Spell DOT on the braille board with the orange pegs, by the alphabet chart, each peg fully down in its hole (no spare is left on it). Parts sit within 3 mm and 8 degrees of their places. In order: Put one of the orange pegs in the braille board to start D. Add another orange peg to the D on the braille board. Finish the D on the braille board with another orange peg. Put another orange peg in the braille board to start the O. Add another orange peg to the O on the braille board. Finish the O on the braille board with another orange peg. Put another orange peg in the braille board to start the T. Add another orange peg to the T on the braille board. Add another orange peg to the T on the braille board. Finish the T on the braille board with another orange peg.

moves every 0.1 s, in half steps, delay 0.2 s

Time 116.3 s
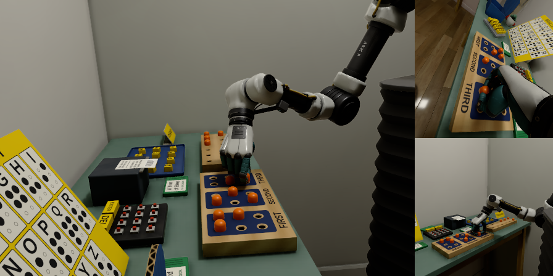C516 R518582440500600500476500403008t518531606i518562608m506544565r490541558l478541552e593548493

hold
Rt500501499i500498499
Rt500500499i500499500
R502494498t500498500i500502500
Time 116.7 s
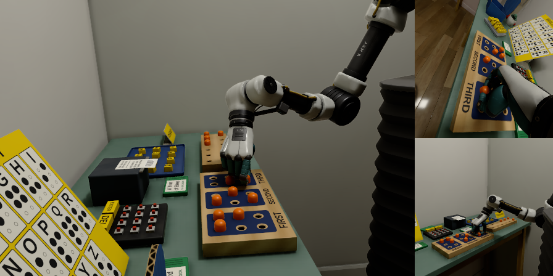C516 R518583440500600500476500403008t518531606i518563608m506544565r490541558l478541552e594549493

R502492498t500495502i500504500
R502486500t500495500i500504499
R502482500i499503500m500500501r500500501l500500501
R502468500t499499499m500499505r500500502
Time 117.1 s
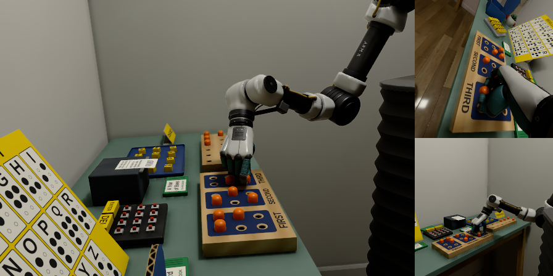C516 R518582440500600500476500403013t518527607i518566608m506544565r490541558l478541552e594549493

R500456502m500500506r500497504l500499505
R490454519i500501500m500500506r500499506
R477466540500502500500m500500504
R461478565500504500500m500500503r500501503l500500502
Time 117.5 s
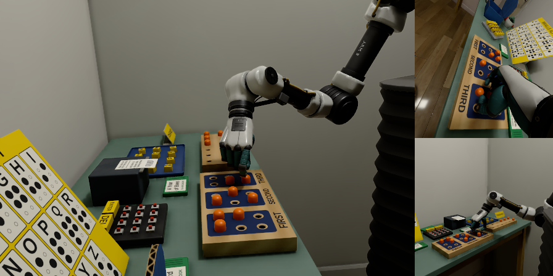C516 R518576440500600500476500403016t517525606i517568608m506544570r490539561l478540555e592548494

R453486584500504500500m500500502r500500502
R448492597500506500500l501500501
R448494599500506500500r500500501l501500501
R448496601500508500500
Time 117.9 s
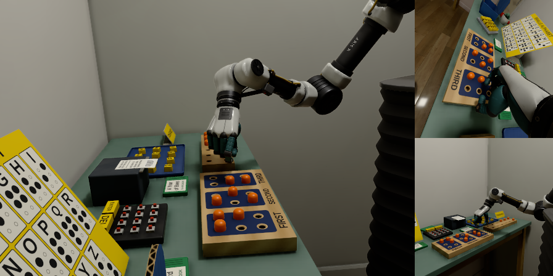C516 R510572454500600500474500404016t517525606i517569608m506544574r490540566l478540558e586542506

R450496601500508502500l500499501
R450496601500508502500
R452496602500508500500
R454496602500510500500
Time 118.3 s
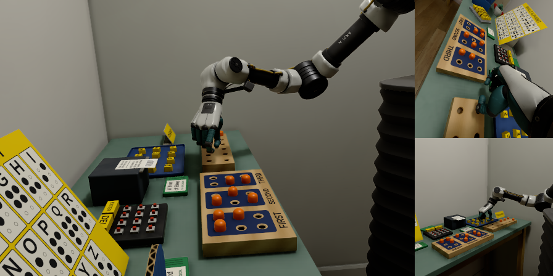C516 R499572475500600500468500405016t517525606i517569608m506544574r490540566l479539559e580532521

R459498604500510500500
R467496605500508502500
R475496606502508502500
R487496609502508500500
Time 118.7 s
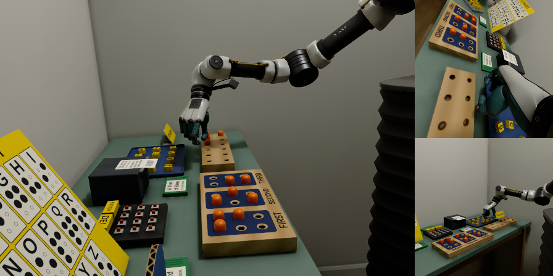C516 R490572496500600499462499407016t517525606i517569608m506544574r490540566l479539560e576523528

R499496610500508500500
R515498611500508500500
R529504606502508500500
R538510591502506500500
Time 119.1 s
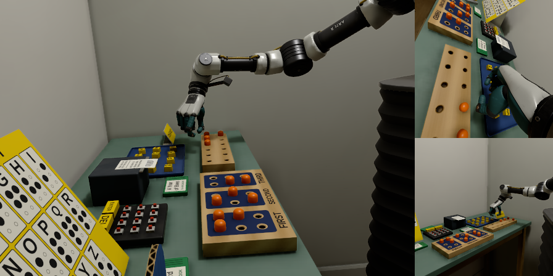C516 R487572518500600500457500410016t517525606i517569608m506544574r490540566l479539560e573515534

R540516573500504500500
R530518544500504500500
R520518520
R508510505
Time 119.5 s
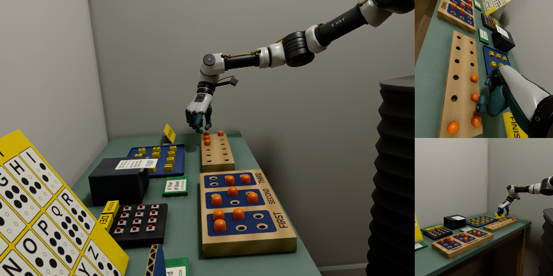C516 R493576536500600500454500411016t517525606i517569608m506544574r490540566l479539560e577508543

R506502499
hold
hold
hold
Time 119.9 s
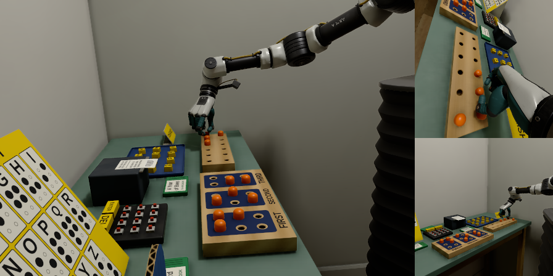C516 R495578538500600500453500412016t517525606i517569608m506544574r490540566l479539560e578508544

hold
R504506496
R504516496
R504520496
R504518498
R504514498
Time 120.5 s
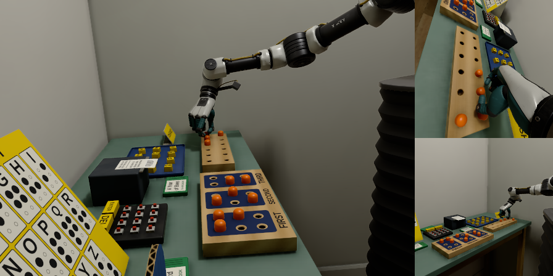C516 R495580538500600500453500412016t517525606i517569608m506544574r490540566l479539560e578509543

R504508498
hold
R504496498
hold
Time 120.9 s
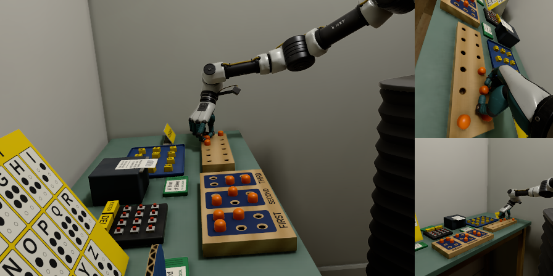C516 R495584538500600500453500412016t517525606i517569608m506544574r490540566l479539560e577512540

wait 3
R506494498
hold
hold
R504496498
hold
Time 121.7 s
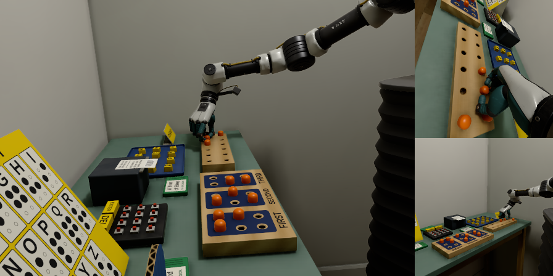C516 R495584538500600500453500412016t517525606i517569608m506544574r490540566l479539560e577511540

hold
Rt501505500i501495500
hold
Ri500495500
Ri500496500
Rt500499500i500499500
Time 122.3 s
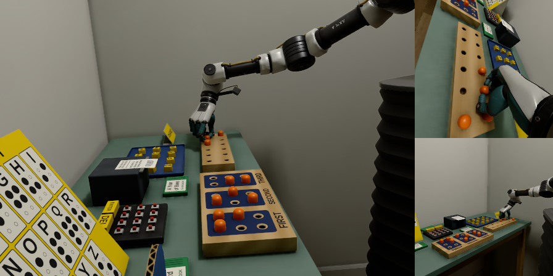C516 R495584538500600500453500412011t518529606i518565608m506544574r490540566l479539560e577512540

Ri500498499m500500499r500500499l500500499
Rt500501499i501497498m500500497r500500497l501500497
hold
R504492498t500504499i501496499m500500497r500500497l501501497
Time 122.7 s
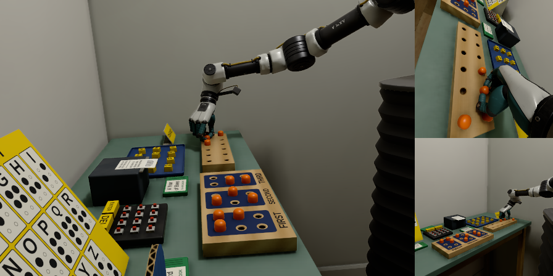C516 R495584538500600500453500412010t518529606i518563608m506544574r490540566l478539559e577512540

R504486496m500500497r500500497
R504472498i500496499m500500497r500500497l500500498
R504454498m500500497r500500497l500500498
R499446492m500500497l500501498
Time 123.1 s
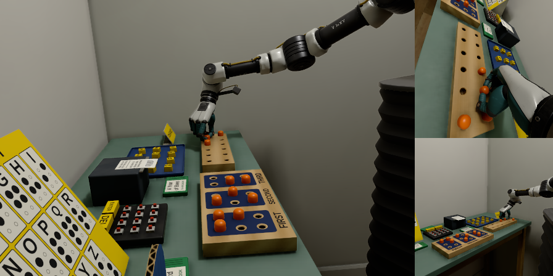C516 R495583538500600500453500412008t518530606i518562608m506544570r490540562l479540556e577511541

R488446477m500500497r500501498
R474454454500498500500
R462466427500496500500
R460480407500494500500m500501499r500501499l500501499
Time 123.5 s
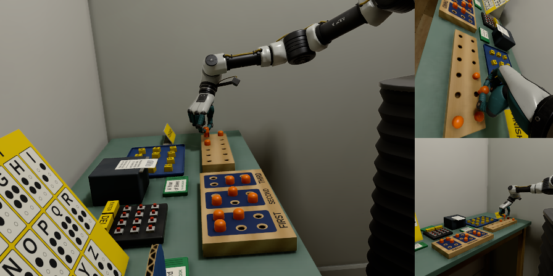C516 R494574536500600500453500412008t518531606i518562608m506544566r490540559l479540553e579506545

R467488394500492500500
R481492389500492500500
R494494386500492502500
R509496389500492502500
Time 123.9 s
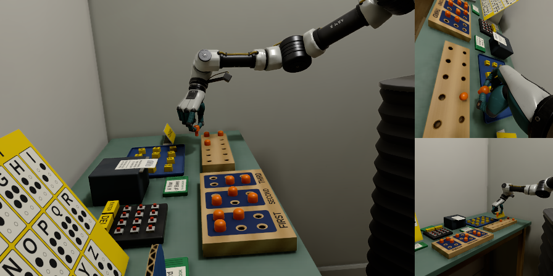C516 R486570520500600500457500410008t518531606i518562608m506545564r490541558l478541552e573513535

R517496390500490502500
R523498390500490500500
R527496389500490500500
R529496389500492500500
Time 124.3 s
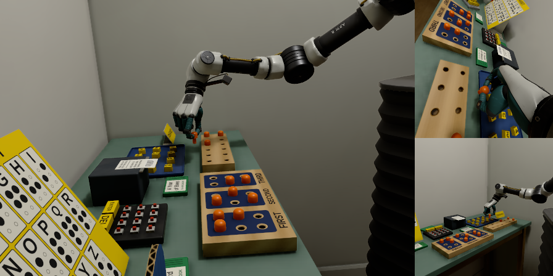C516 R486570497500600500462500407008t518531606i518562608m506545564r490541558l478541552e572521526

R531496391498492500500
R531498391498490500500
R533498393500490500500
R532500399500492500500
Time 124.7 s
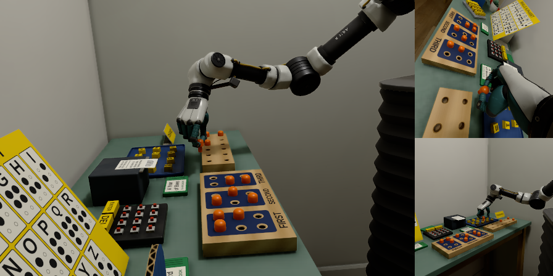C516 R491570475500600500468500405008t518531606i518562608m506545564r490541558l478541552e574529516

R528502409500494500500
R522506432500494500500
R517508458
R510506479500498500500
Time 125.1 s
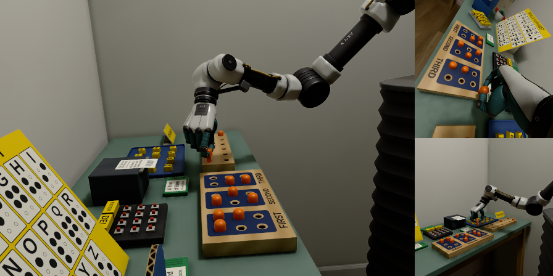C516 R497570454500600500474500404008t518531606i518562608m506545564r490541558l478541552e575536501

hold
R504498498
hold
hold
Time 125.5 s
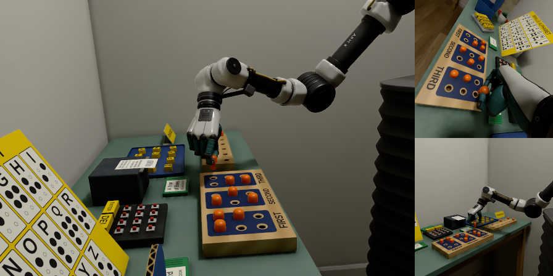C516 R499572448500600500476500403008t518531606i518562608m506545564r490541558l478541552e577538496

hold
R502496500
R500498502
hold
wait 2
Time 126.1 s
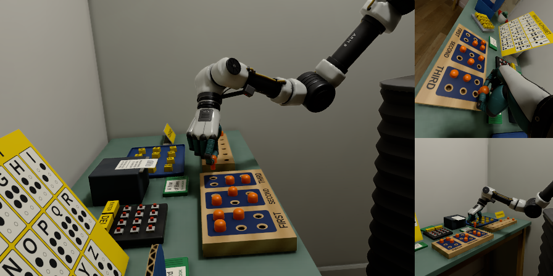C516 R499572449500600500476500403008t518531606i518562608m506545564r490541558l478541552e576538496

R504506498
R504516498
R504522500
R502522500
R502520500
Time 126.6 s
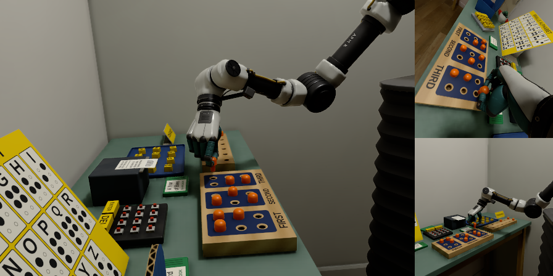C516 R499574449500600500476500403008t518531606i518562608m506545564r490541558l478541552e577538496

R502516500
R504508500
hold
hold
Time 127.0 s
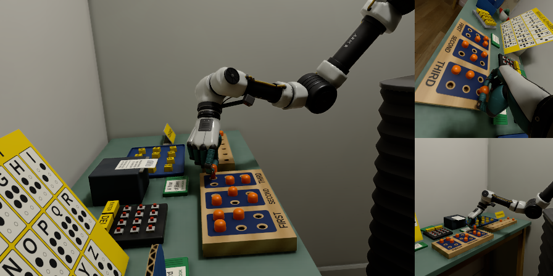C516 R499579449500600500475500403008t518531606i518562608m506545564r490541558l478541552e577539495

hold
R502504500
R502512500
R502516500
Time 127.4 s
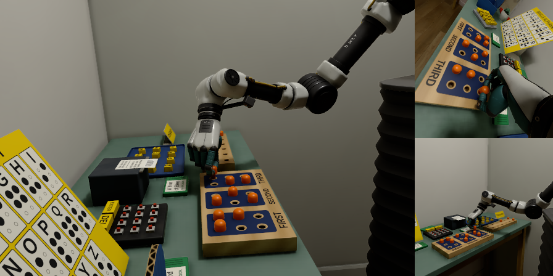C516 R499579449500600500476500403008t518531606i518562608m506545564r490541558l478541552e578539495

R502512500
R502506500
hold
hold
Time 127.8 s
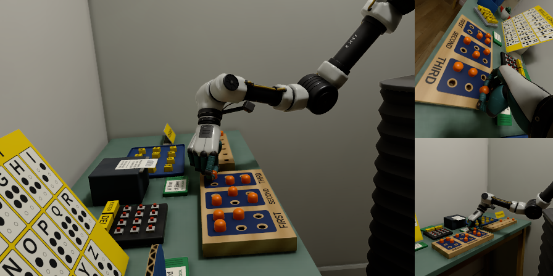C516 R499583449500600500476500403008t518531606i518562608m506545564r490541558l478541552e578539494

Ri501496499r500501499
R504494500t500501500i500499500r500501500
Rt500499500i500501500r500499500
R502492500t500496501i500503499r500499500
R502488498t500494501i500505499
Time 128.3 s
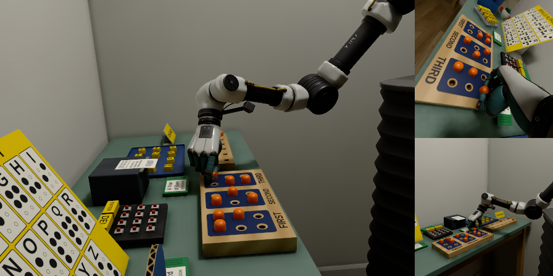C516 R499583449500600500476500403008t518531607i518563609m506545564r490542558l478541552e578539494

R502480498i499504500
R504466500t499499499i499503500m500499504r500500503l500498502
R502454504m500500506r500499504l500498504
R496456522m500500506l500499504
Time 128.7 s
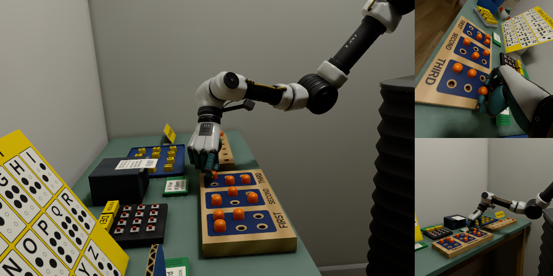C516 R499581449500600500476500403017t518525607i517568608m506545565r491541558l478541552e578539494

R490466547m500499505
R483476580m500499504r500500502l500500502
R481486602
R480492614r500500502l500500502
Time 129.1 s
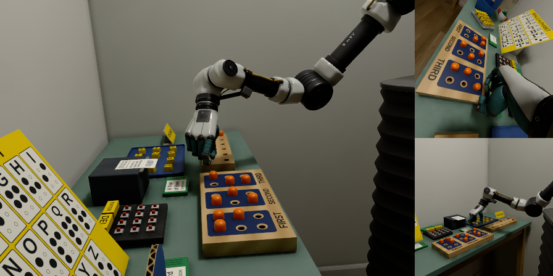C516 R497573455500600500476500403015t517526606i517569608m506544572r491540562l478540556e576537499

R480494618500498500500r499500502
R482496618l501500501
R486496618r500500502l501500501
R490496617
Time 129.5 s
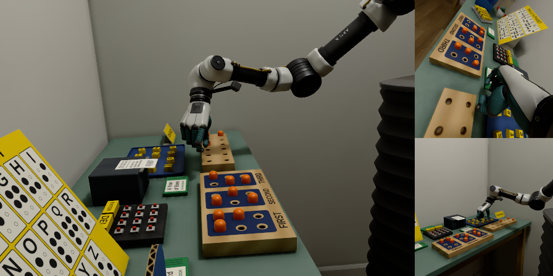C516 R492572478500600500476500403015t517526606i517569608m506543574r490540564l478540559e574529515

R494496619r500500501
R504498620
R514500615500498500500
R525508602l500499500
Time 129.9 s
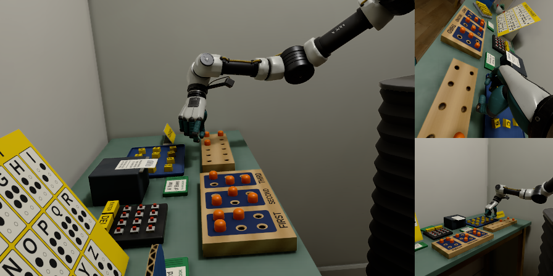C516 R490572502500600500476500403015t517526606i517569608m506543574r490540566l479540559e572520527

R531516584
R527522554
R516520527
R508512505
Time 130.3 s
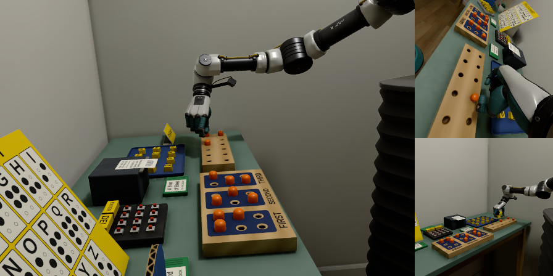C516 R494575522500600500477500403015t517526606i517569608m506543574r490540566l479539559e574513536

hold
hold
hold
R504496498
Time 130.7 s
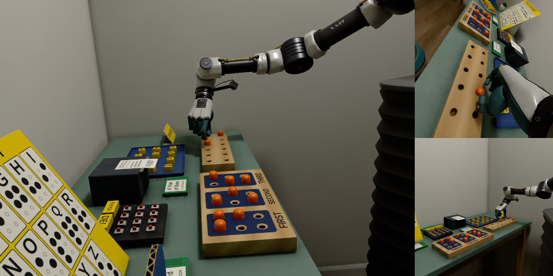C516 R495578524500600500477500403015t517526606i517569608m506543574r490540566l479539559e575513536

R504498498
R504506498
R502514498
R504520498
R504518496
R504514498
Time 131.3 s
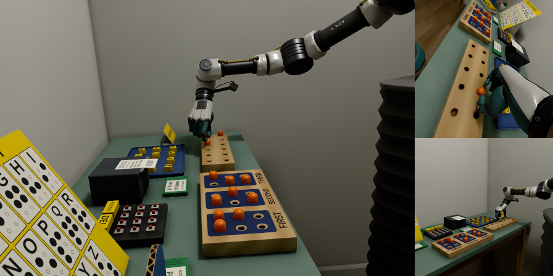C516 R495580524500600500477500403015t517526606i517569608m506543574r490540566l479539559e574514535

R504508498
hold
hold
hold
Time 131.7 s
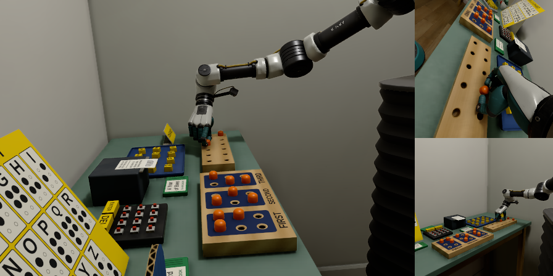C516 R495584524500600500477500403015t517526606i517569608m506543574r490540566l479539559e573516533

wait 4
Rt501505500i501495500
hold
Ri501495500
Ri500496500
Rt500497500i500499500
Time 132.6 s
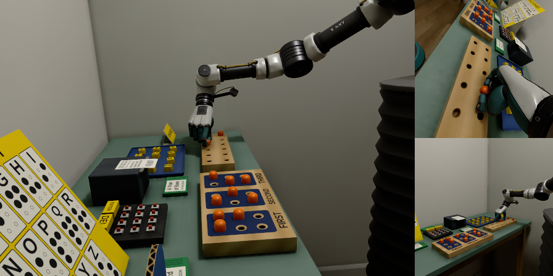C516 R495584524500600500477500403010t517529606i518565608m506543574r490540566l479539559e573516532

Rt500500499i500498499m500500499r500500498l500501499
R504492498m500500497r500500497l501500497
R504486498t500503499i501496498r500500497l501500497
R504472498t500503499m500500497r500500497l501500497
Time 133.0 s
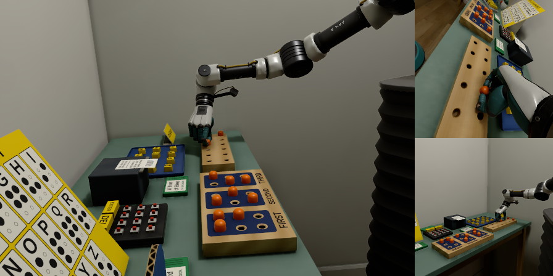C516 R495584524500600500477500403010t518529606i518563608m506543573r490540565l478539559e573516532

R504456500i501496499m500500497r500500497
R501446492t500503499i500496499m500500497r500500497l500500498
R494446476500502500500m500500497l500501498
R486456451500506500500m500500497r500501498
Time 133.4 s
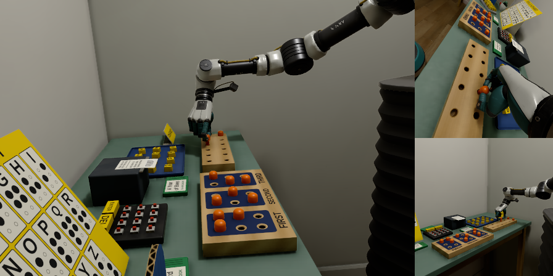C516 R495578524500600500477500403008t518530606i518562608m507544569r490540561l479539555e574514536

R480466425500508500500i501495498l500501498
R482478403500512500500
R489486393500514500500m500501499r500501499l500501499
R503494391500516500500
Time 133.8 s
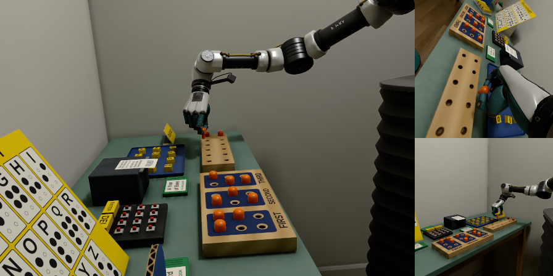C516 R492570513500600500474500404007t518531606i518562608m507544566r490540559l479540553e575513536

R517496392500516502500
R527498393500516502500m500500499r499501499
R531496395500516500500
R537496394498516500500
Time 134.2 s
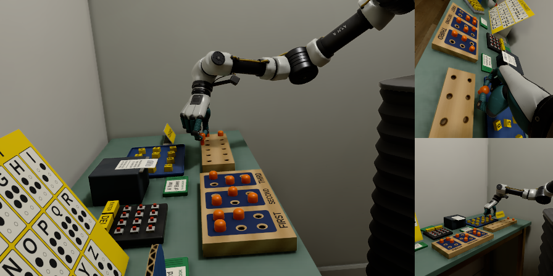C516 R492570491500600501463500407008t518531606i518562608m506545565r490541558l478541552e576521531

R539498396500516500500
R542500398500516500500
R542498398500516500500
R542500404500514500500
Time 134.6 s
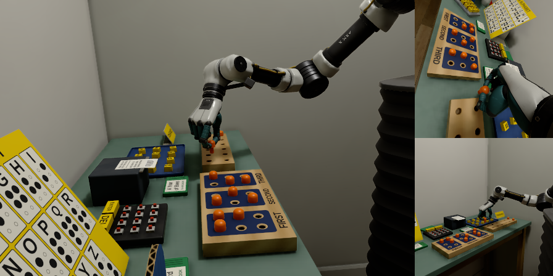C516 R500570471500600500453500412008t518531606i518562608m507544564r490542557l478541552e582532523

R537502417500512500500
R527506440500510500500
R519508462
R510508481500504500500
